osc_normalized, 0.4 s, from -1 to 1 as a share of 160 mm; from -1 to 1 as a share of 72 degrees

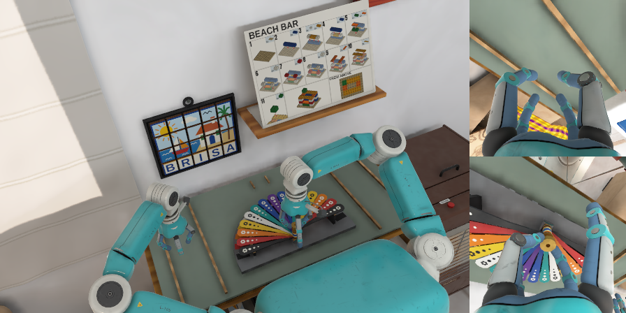R 346 -13 100, -1 3 -100, 31 95 3, 18, tips 0 -16 123, 76 0 122, 0 16 123, -76 0 122. L 449 336 85, 0 0 -100, -3 -100 0, 45, tips 0 29 123, 30 0 123, 0 -29 123, -29 0 123. Base. Camera -361 352 1061, 73 -21 -64, -36 -93 -11

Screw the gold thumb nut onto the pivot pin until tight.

[-0.001, 0.001, -0.017, 0.000, 0.000, 0.000, 0.95, 0.000, 0.000, 0.000, 0.000, 0.000, 0.000, 0.000, 0.000, 0.000, 0.000, 0.000, 0.000, 0.000, 0.000, 0.000, 0.000, 0.000, 0.000, 0.29, 0.000, 0.000, 0.000, 0.000, 0.000, 0.000, 0.000, 0.000, 0.000, 0.000, 0.000, 0.000, 0.000, 0.000, 0.000]
